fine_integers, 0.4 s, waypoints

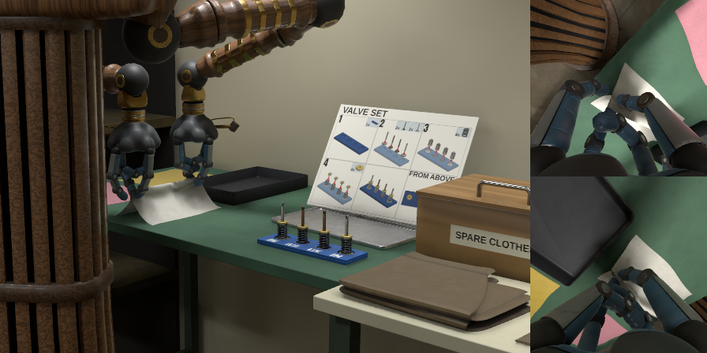R 487 -252 912, 0 0 -100, -82 57 0, 0, tips 0 35 115, 12 0 179, 0 -7 139, -8 0 177. L 318 -133 912, 0 0 -100, 57 82 0, 0, tips 0 8 178, 37 0 179, 0 -11 179, 26 0 114. Base. Camera -1744 -708 1377, 97 11 -20, 12 -99 0
48687,-25205,91157,-14593,27814,-83,0,0,3477,11473,1174,48,17946,-28,-725,13886,-754,-34,17681,31847,-13298,91157,9396,29969,-9,0,0,808,17753,3703,-18,17906,36,-1110,17881,2589,-8,11359,0,0,0

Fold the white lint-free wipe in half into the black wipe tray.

48686,-25098,91359,-14608,27812,-69,0,0,3380,12078,522,-13,17595,-28,-1307,12994,-531,-5,17611,31852,-13310,91359,9405,29996,-131,0,0,540,17609,3729,-18,17917,37,-266,17421,2564,-9,11370,-6,-14,-4
